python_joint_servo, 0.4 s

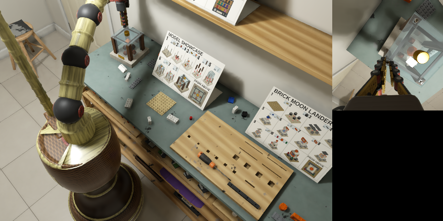R joints -41 52 9 43 0 76 78, 643 530 188, 0 0 -100, -61 -79 1, 7. Torso joints 212. Base. Camera -55 -830 1298, 35 47 -81, 79 -61 -1
arm.servo_j([-0.712, 0.912, 0.154, 0.751, 0.000, 1.323, 1.366])
arm.gripper.move(0.007)
torso.move(0.212)
base.move(0.000, 0.000, 0.000)

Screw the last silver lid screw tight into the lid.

arm.servo_j([-0.709, 0.927, 0.146, 0.734, 0.004, 1.322, 2.354])
arm.gripper.move(0.000)
